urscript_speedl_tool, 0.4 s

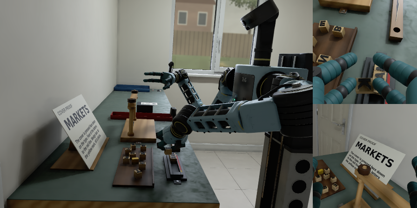R 2 120 1213, -64 7 -76, -76 -19 62, 112, tips 19 -66 131, 19 66 131, -19 66 131, -19 -66 131. L 58 315 847, -18 62 76, 97 0 23, 18, tips 19 17 131, 19 -17 131, -19 -19 131, -19 18 131. Base. Camera 403, 1 19 98, 100 -5 0

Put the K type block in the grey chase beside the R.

speedl(in_tool([0.000, 0.000, 0.000, 0.00, 0.00, 0.00]), a=5) # right
rq_move(0) # right
set_thumb([0.000, 0.000, 0.000]) # right
set_index([0.000, 0.000, 0.000]) # right
set_middle([0.000, 0.000, 0.000]) # right
set_ring([0.000, 0.000, 0.000]) # right
speedl(in_tool([-0.037, 0.022, -0.006, -0.21, 0.02, 0.14]), a=5) # left
rq_move(213) # left
set_thumb([0.000, 0.000, 0.000]) # left
set_index([0.000, 0.000, 0.000]) # left
set_middle([0.000, 0.003, 0.000]) # left
set_ring([0.000, 0.000, 0.000]) # left
set_base([0.000, 0.000, 0.000])
